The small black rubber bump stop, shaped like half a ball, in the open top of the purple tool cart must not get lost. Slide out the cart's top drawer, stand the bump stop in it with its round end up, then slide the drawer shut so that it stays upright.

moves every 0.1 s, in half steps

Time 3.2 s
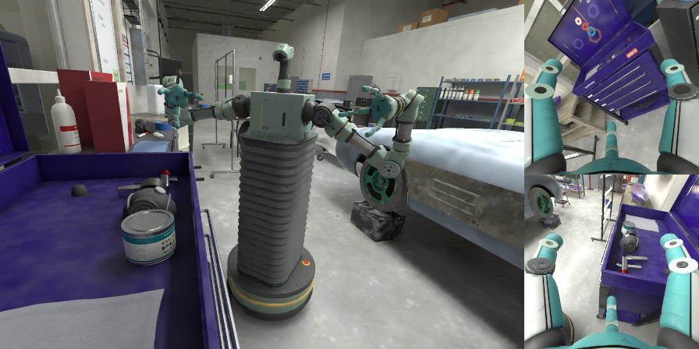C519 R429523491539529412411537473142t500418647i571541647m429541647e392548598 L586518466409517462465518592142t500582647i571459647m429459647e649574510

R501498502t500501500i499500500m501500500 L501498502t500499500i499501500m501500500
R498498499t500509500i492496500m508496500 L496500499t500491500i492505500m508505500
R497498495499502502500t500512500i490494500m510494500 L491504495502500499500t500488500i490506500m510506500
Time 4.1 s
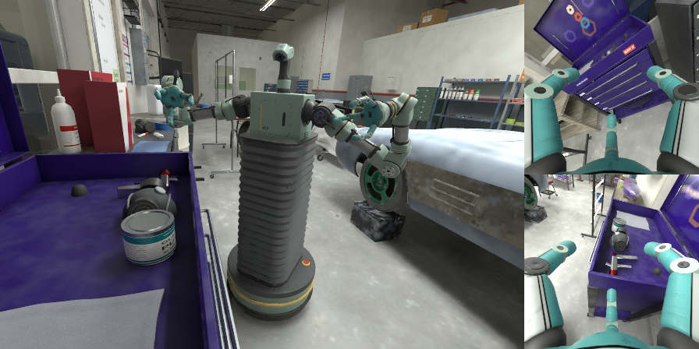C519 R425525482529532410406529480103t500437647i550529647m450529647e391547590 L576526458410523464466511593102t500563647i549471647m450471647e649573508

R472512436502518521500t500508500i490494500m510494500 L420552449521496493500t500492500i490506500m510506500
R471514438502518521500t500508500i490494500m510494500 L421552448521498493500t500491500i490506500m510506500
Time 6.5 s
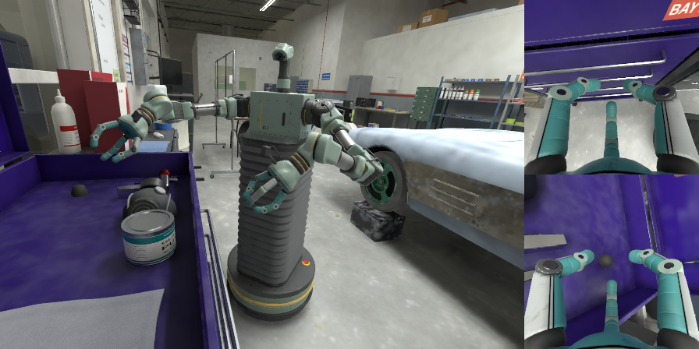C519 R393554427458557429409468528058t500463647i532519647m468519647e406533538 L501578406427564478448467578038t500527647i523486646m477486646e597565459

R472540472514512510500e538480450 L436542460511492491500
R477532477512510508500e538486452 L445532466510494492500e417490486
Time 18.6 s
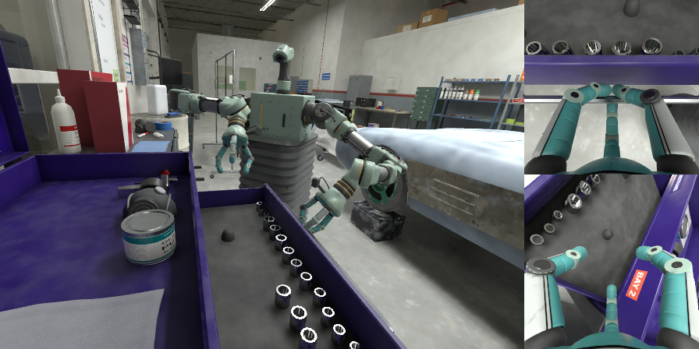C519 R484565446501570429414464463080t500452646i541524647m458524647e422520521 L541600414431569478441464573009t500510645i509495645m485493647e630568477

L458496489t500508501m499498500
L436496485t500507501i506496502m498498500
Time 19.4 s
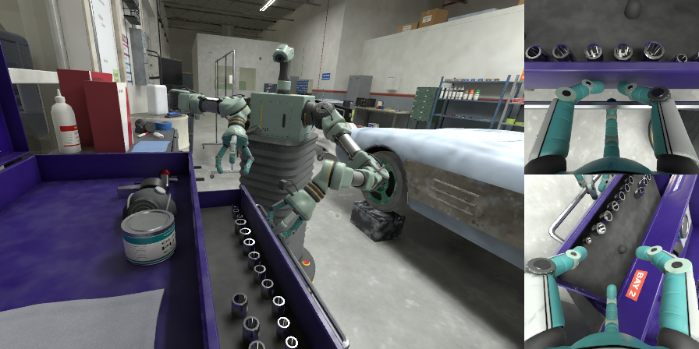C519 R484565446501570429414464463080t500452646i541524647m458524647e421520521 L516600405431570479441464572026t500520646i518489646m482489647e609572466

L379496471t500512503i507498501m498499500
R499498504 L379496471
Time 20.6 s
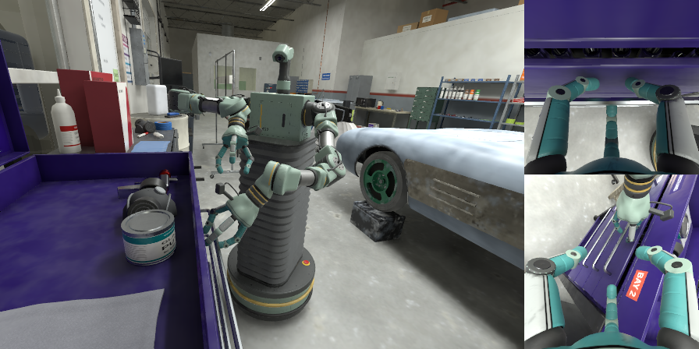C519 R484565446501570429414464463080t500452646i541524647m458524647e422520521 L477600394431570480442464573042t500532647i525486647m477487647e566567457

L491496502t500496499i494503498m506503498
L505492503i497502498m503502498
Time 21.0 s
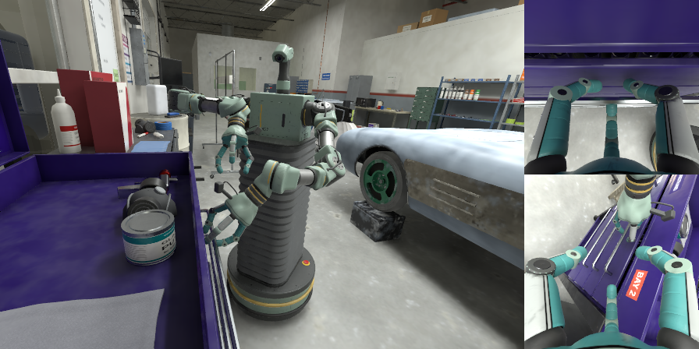C519 R484565446501570429414464463080t500452646i541524647m458524647e422520521 L477599394431570480442464573038t500529646i523487646m478488646e566566457

L549450517t500520500i520488501m479488501
L568430523t500517501
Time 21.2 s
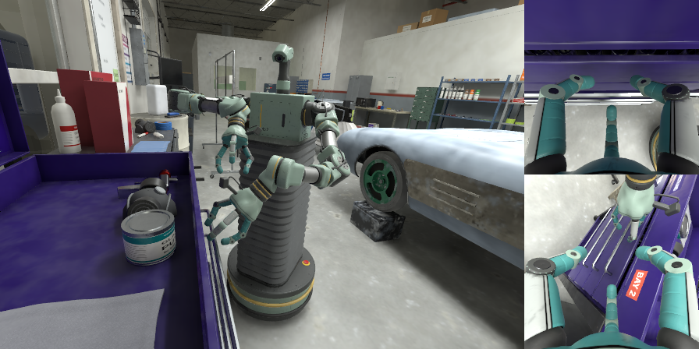C519 R484565446502570429414464463080t500452646i541524647m458524647e422520521 L481595395431570479442464573066t500542646i535480646m465480647e570566456

L584416527
L588410528t500503500i504498500
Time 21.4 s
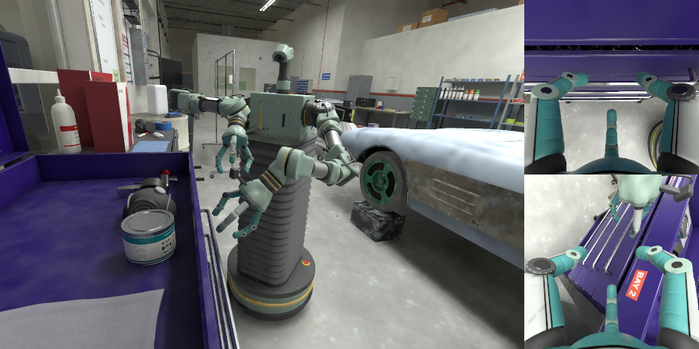C519 R484565446502570429414464463080t500452646i541524647m458524647e422520521 L488588397431569479441464573078t500548647i540476646m460477646e577565455

L584414527
L564432524
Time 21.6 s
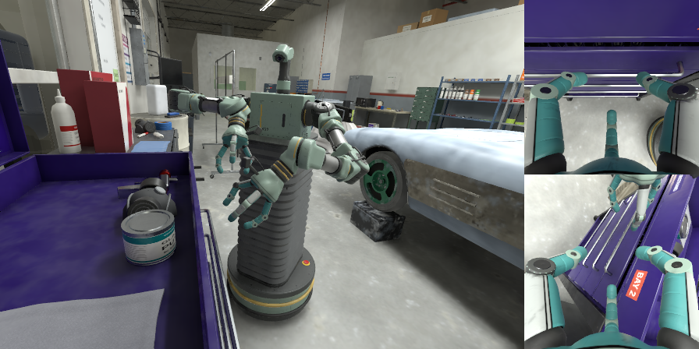C519 R484565446501570429414464463080t500452646i541524647m458524647e422520521 L494582399431569479442464573079t500548646i541476646m459477646e585562455

L545450516
L524470511
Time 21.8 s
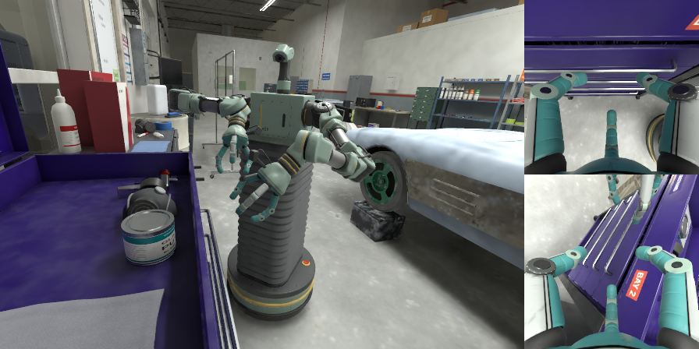C519 R484565446501570429414464463080t500452646i541524647m458524647e422520521 L498578400431569479442464573079t500548646i541476646m459477646e589560455

hold
hold
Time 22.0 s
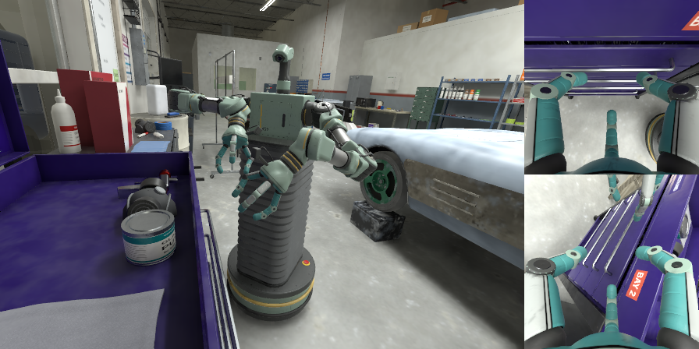C519 R484565446501570429414464463080t500452646i541524647m458524647e422520521 L499577400431570479442464573079t500548646i541476646m459476646e591560455

hold
hold
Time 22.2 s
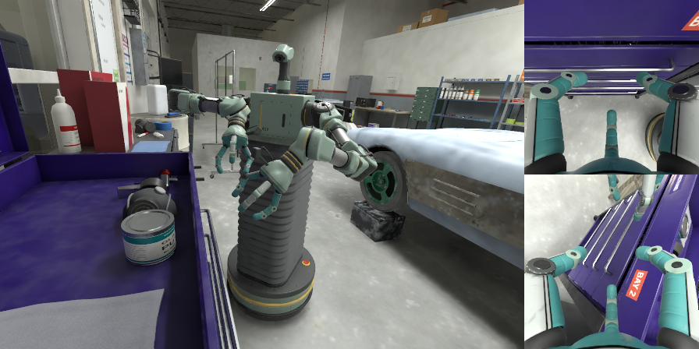C519 R484565446501570429414464463080t500452646i541524647m458524647e422520521 L499577400431570480442464573079t500548646i541476646m459476646e591560455

hold
hold
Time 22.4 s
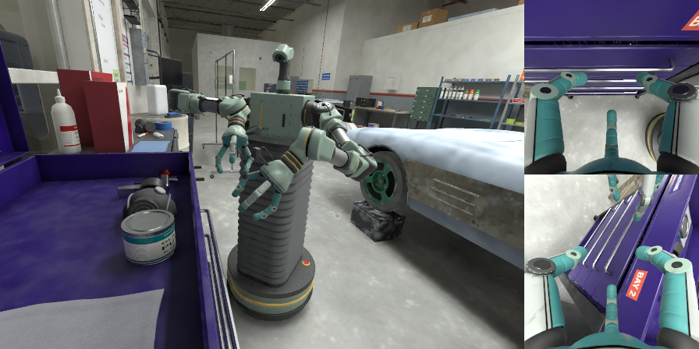C519 R484565446501570429414464463080t500452646i541524647m458524647e422520521 L499577400431570480442464573079t500548646i541476646m459476646e591560455

hold
hold
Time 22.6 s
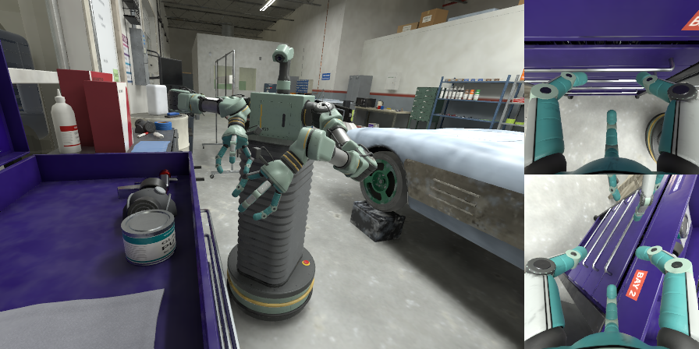C519 R484565446501570429414464463080t500452646i541524647m458524647e422520521 L499577400431570479442464573079t500548646i541476646m459476646e591560455

hold
hold
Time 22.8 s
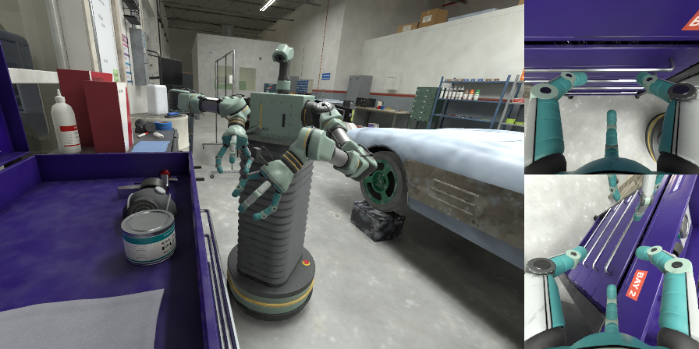C519 R484565446501570429414464463080t500452646i541524647m458524647e422520521 L499577400431570479442464573079t500548646i541476646m459476646e591560455

done
